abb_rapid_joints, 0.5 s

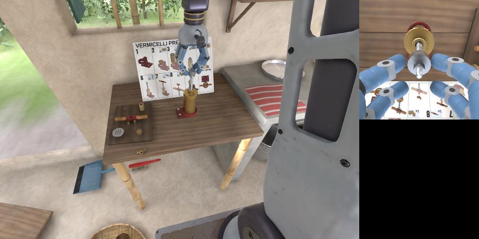R joints -2 18 99 0 63 -90, 827 17 282, 1 0 -100, -3 100 0, 28, tips 19 -22 147, 18 22 147, -18 21 146, -18 -22 146. Torso joints 356. Camera 309 173 568, 68 -15 -72, -21 -98 0
MoveAbsJ [-1.9,18.2,98.5,0.0,62.6,-89.7], vmax, fine, tool0;
g_MoveTo 28.0;
Set_thumb [18.8,-22.4,147.0];
Set_index [18.4,21.7,147.1];
Set_middle [-18.4,21.3,146.4];
Set_ring [-18.4,-21.6,146.4];
Set_torso [355.7];

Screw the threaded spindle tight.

MoveAbsJ [-0.7,17.9,99.1,0.2,62.5,-56.2], vmax, fine, tool0;
g_MoveTo 7.2;
Set_thumb [18.8,-9.8,142.4];
Set_index [18.4,4.7,140.7];
Set_middle [-18.4,5.0,141.0];
Set_ring [-18.4,-5.5,140.9];
